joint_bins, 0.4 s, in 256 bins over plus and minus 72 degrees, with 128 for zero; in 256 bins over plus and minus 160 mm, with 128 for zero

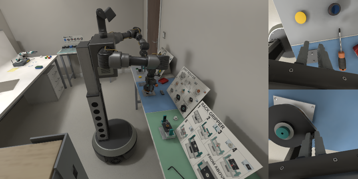R joints 85 9 -109 107 -72 -10 161, 424 -70 90, 0 0 -100, 44 -90 0, 9. L joints 95 42 -119 122 -66 -10 55, 420 286 116, 0 0 -100, 93 -37 0, 22. Torso joints 805. Base. Camera 167 -1154 818, 8 83 -55, 99 -12 -4

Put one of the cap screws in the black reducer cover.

128 128 128 128 128 128 128 54 128 128 128 128 128 128 128 50 128 128 128 128
